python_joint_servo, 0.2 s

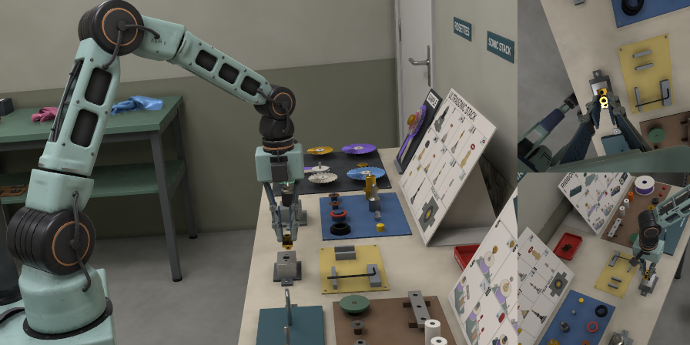R joints -37 26 -21 102 11 53 121, 480 173 93, 0 0 -100, 94 -33 0, 16. Torso joints 274. Base. Camera 131 -1048 646, 23 92 -31, 96 -27 -10
arm.servo_j([-0.652, 0.454, -0.364, 1.789, 0.200, 0.931, 2.107])
arm.gripper.move(0.016)
torso.move(0.274)
base.move(0.000, 0.000, 0.000)

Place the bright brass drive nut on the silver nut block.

arm.servo_j([-0.652, 0.461, -0.358, 1.815, 0.207, 0.905, 2.103])
arm.gripper.move(0.000)
